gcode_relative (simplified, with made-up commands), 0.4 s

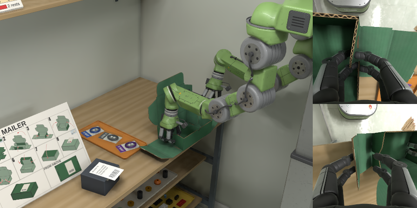R 481 -190 95, 3 34 -94, 5 94 34, 43, tips 19 -30 146, 18 29 147, -18 28 147, -18 -29 147. L 502 118 20, 0 7 -100, 1 100 7, 0, tips 19 -17 130, 18 -33 147, -18 -22 147, -18 -7 133. Base. Camera -438 1439 1091, 54 -70 -47, -78 -62 3

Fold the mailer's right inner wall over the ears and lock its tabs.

T1 G91 G1 X3.1 Y68.9 Z31.8 A0.0 B0.0 C0.0 S42.0
T1 M100 (thumb) -1.0 -0.8 1.1
